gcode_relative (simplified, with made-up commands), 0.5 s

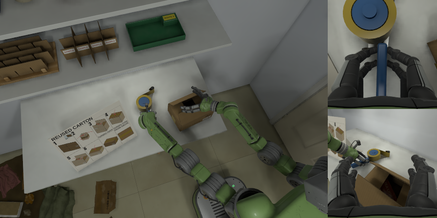R 686 168 231, 69 62 -37, 67 -74 0, 126, tips 19 -74 146, 18 74 146, -18 74 147, -18 -74 146. L 748 406 33, 48 -14 -86, -28 -96 0, 15, tips 19 15 146, 18 -16 146, -18 -16 146, -18 15 146. Base. Camera 198 504 1335, 39 -15 -91, -33 -94 1

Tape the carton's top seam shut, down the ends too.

T1 G91 G1 X-3.1 Y1.3 Z-47.0 A1.2 B-1.1 C0.3 S126.1
T2 G91 G1 X3.0 Y-9.4 Z52.3 A9.8 B1.1 C-7.5 S0.6
